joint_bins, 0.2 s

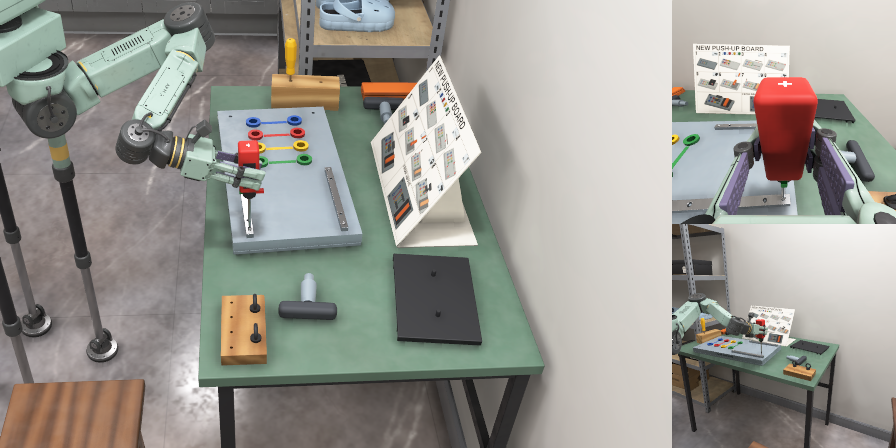R joints -59 109 87 142 142 106 -111, 716 49 212, 81 49 -32, 52 -86 1, 41. Torso joints 606. Base. Camera 1365 -1124 1197, -28 71 -64, 91 41 6

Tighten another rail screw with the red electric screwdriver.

128 128 128 128 128 128 128 69 128 128 128 128
